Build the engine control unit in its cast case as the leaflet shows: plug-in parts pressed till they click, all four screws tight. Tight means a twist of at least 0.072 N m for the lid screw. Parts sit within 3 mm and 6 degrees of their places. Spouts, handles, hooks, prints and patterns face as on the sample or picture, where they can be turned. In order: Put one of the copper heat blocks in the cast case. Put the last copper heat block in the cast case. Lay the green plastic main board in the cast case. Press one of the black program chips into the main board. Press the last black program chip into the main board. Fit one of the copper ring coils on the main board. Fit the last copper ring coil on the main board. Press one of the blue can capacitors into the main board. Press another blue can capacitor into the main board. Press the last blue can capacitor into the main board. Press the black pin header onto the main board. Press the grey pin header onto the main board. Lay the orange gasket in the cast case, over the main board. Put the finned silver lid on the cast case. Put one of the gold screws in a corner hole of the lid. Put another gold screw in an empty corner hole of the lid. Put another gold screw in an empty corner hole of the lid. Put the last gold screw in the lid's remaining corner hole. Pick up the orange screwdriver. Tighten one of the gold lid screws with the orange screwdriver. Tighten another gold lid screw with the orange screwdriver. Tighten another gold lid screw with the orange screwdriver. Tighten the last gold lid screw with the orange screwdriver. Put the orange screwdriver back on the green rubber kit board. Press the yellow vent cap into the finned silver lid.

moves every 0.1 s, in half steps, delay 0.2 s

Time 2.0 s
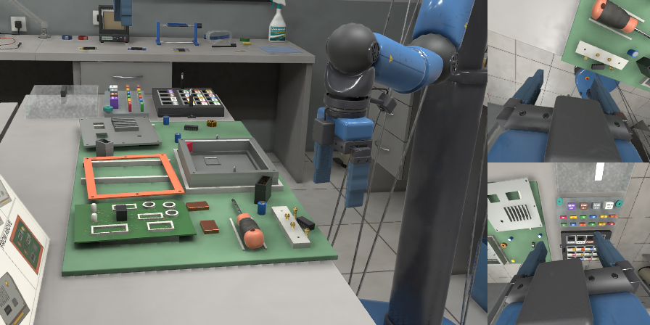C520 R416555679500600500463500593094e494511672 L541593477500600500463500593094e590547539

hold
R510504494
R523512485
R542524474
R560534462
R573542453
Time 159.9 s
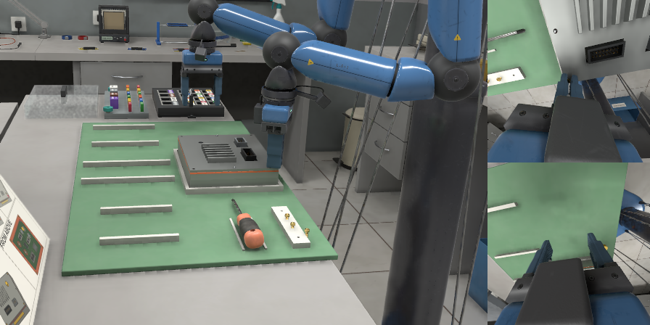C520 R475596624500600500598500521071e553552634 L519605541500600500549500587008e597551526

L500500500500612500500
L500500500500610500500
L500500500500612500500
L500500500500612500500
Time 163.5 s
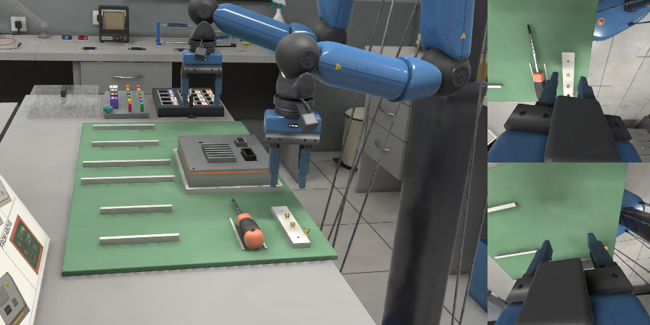C520 R475596623500600500598500521071e553552634 L523602501500600500599500512041e595551535

L499532496500494500500
L500520500
hold
hold
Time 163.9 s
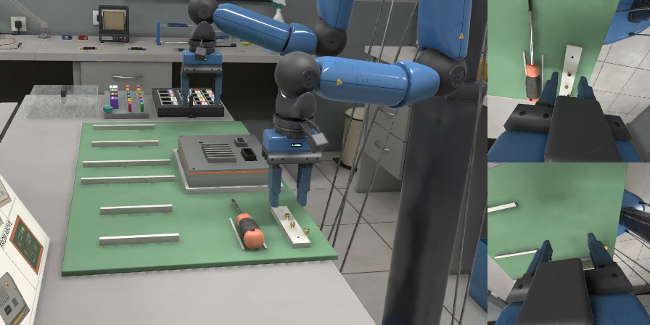C520 R475596623500600500598500521071e553552634 L523608499500600500598500520041e594551535

hold
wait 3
L502510501500498500486
L504520501
L502524501
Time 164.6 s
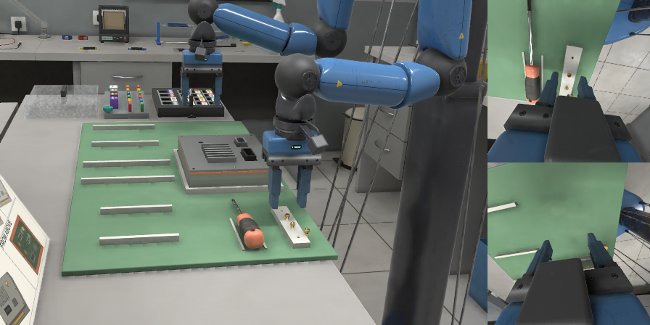C520 R475596624500600500598500521071e553552634 L523609499500600500598500521041e594551536

L502522501
L500514500
hold
hold
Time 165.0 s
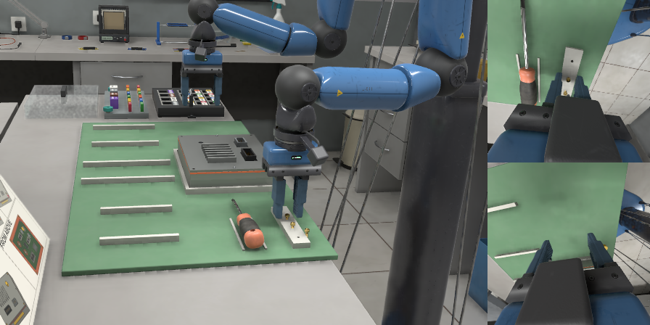C520 R475596623500600500598500521071e553552634 L524614499500600500598500521027e595551536

L500498500500500500473
hold
hold
hold
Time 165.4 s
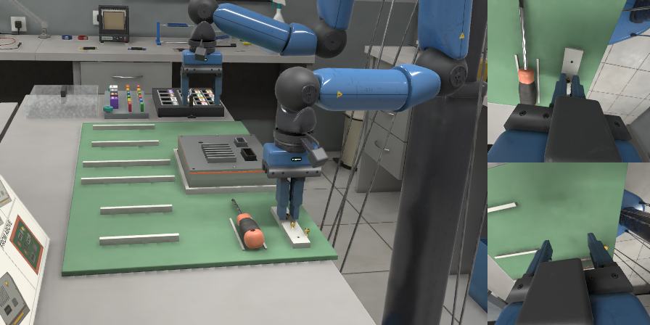C520 R475596624500600500598500521071e553552634 L524614499500600500598500521008e594551536

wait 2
L500484500
L500464500
L498442501500496500500
L492430506500490500500
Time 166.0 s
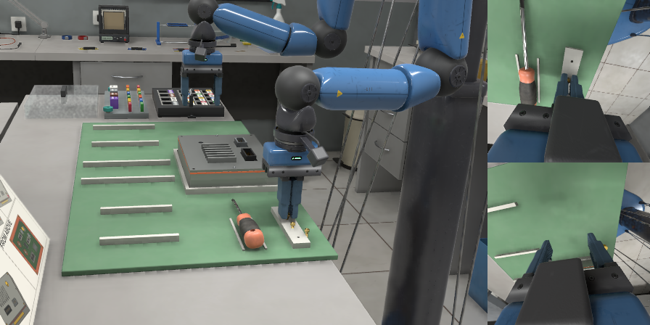C520 R475596623500600500598500521071e553552634 L524611499500600500598500521008e595551536

L469446523500464500500
L444470541500436500500
L428488553500420500500
L423498556502412501500
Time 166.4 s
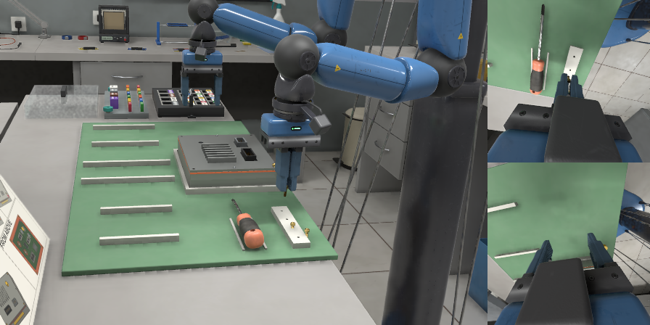C520 R475596624500600500598500521071e553552634 L519599502500600499592501540008e591552533

L422500558502410501500
L422500558502410501500
L420500559500406500500
L420502559499404502500
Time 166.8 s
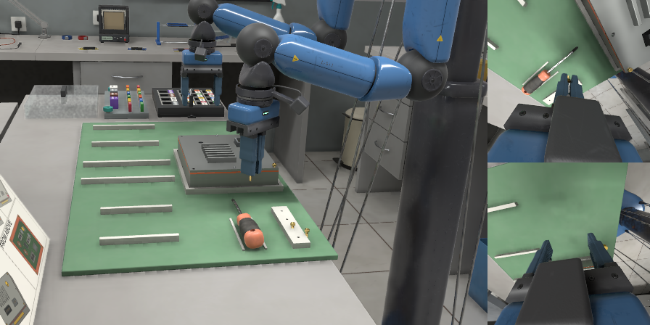C520 R475596623500600500598500521071e553552634 L500598516500600499540500592008e578552529

L422500558501410502500
L430500552501420502500
L446500539502436501500
L464500526502456501500
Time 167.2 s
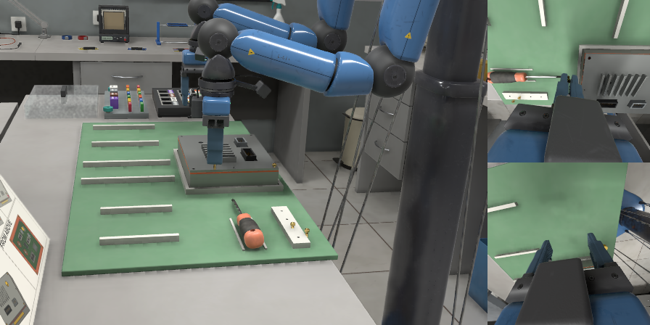C520 R475596624500600500598500521071e553552634 L483599529500600499474501597008e562550529

L482500514499476502500
hold
hold
hold
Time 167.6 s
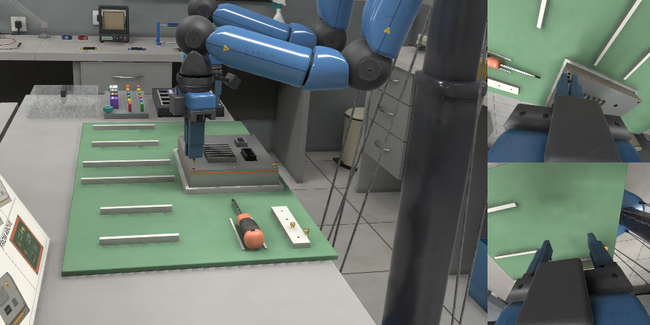C520 R475596624500600500598500521071e553552634 L478599533500600499454501589008e558549530

hold
hold
hold
L500498500
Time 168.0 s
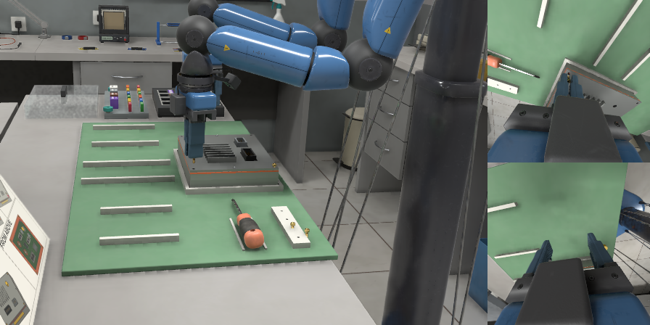C520 R475596624500600500598500521071e553552634 L478599532500600499455500589008e558549530

hold
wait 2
L500506500
L502512501
L502514501
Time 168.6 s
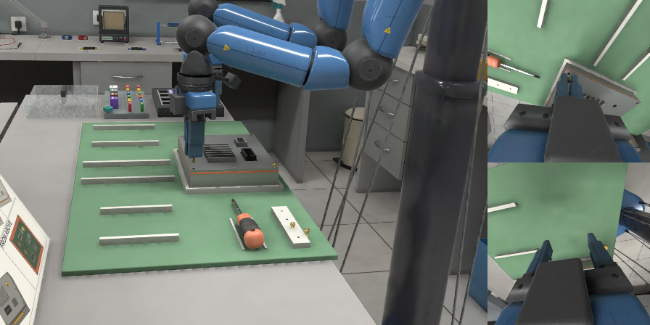C520 R475596623500600500598500521071e553552634 L478599532500600499455500589008e558549530

L500512500
L500510500
L500510500
hold
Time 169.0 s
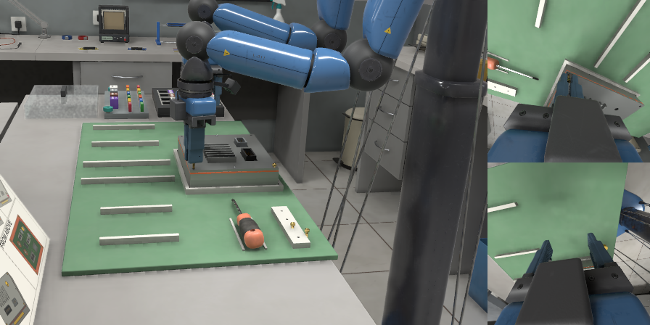C520 R475596623500600500598500521071e553552634 L478602533500600499455500589008e558549530

hold
hold
L502504501
L502510501
L500510500
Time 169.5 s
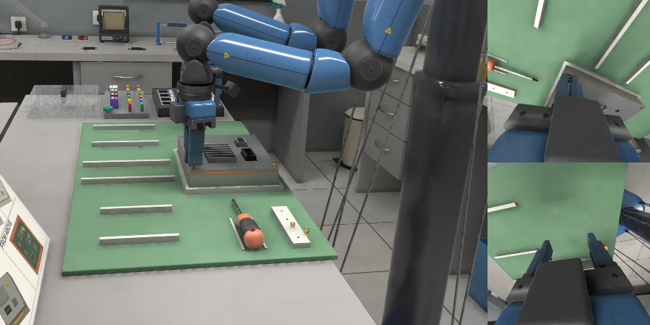C520 R475596623500600500598500521071e553552634 L478603533500600499455500589008e558549530

L500508500
L500506500
hold
hold
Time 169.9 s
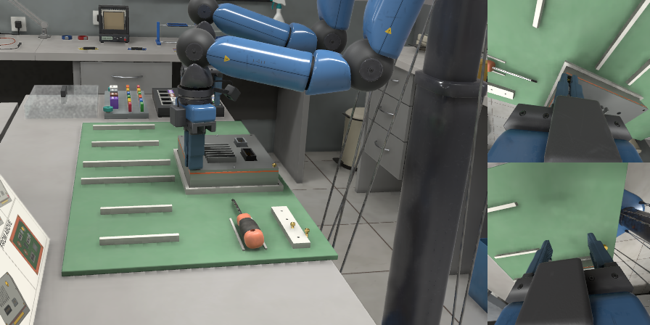C520 R475596623500600500598500521071e553552634 L478605533500600499455500589008e558549530

L500500500501546498500
L500500500502594499500
L500500500502610501500
L500500500500610500500
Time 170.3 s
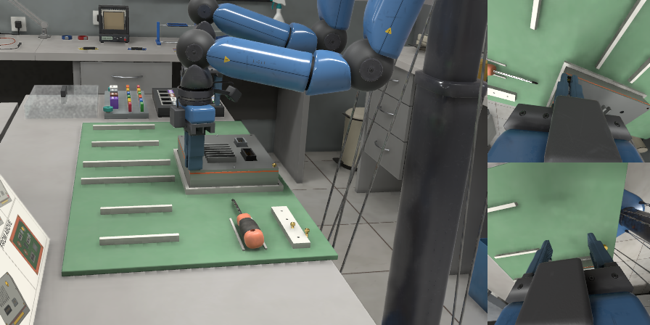C520 R475596624500600500598500521071e553552634 L478605533500600500488500599008e558549530

L500500500500612500500
L500500500500612500500
L500500500500612500500
L500500500500612500500
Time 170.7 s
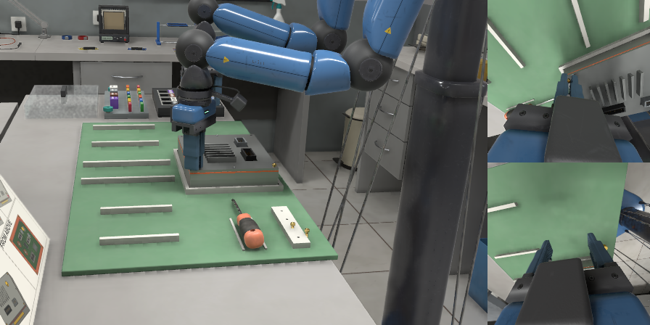C520 R475596624500600500598500521071e553552634 L478605533500600500558500581008e558549530

L500500500500612500500
L500500500500612500500
L500500500502612501500
L500500500502612501500
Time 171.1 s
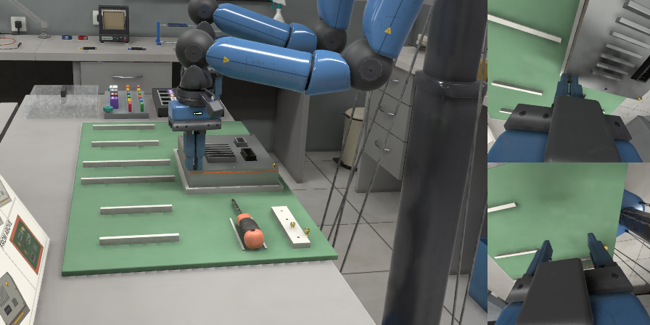C520 R475596624500600500598500521071e553552634 L478605533500600500600500500008e558549530

L500500500500610500500
L500502500500612500500
L500502500502612501500
L500502500502604501500
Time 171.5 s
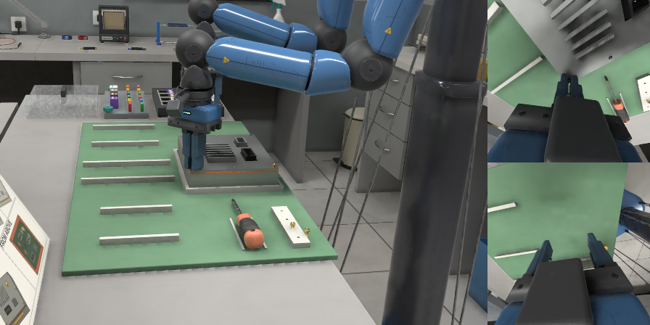C520 R475596623500600500598500521071e553552634 L478605533501600500574500432008e558549530

L500502500499564502500
L500500500499522502500
hold
hold
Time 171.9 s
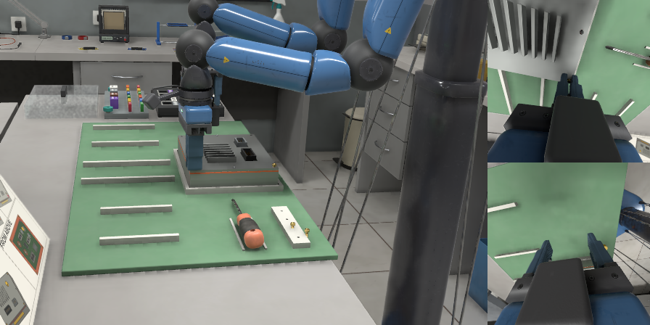C520 R475596624500600500598500521071e553552634 L478605533500600500522500402008e558549530

L500500500500500500511
hold
hold
hold
L500500500
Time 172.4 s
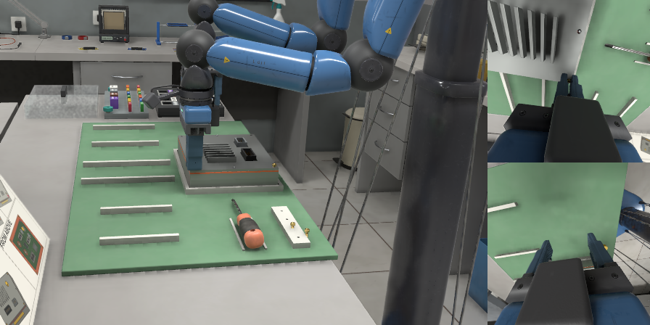C520 R475596624500600500598500521071e553552634 L478605533500600500521500402018e558549530

hold
L500500500
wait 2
R497500518 L502486499500498500500
R492500537 L508474492500492500522
R487498563 L529476475500474500500
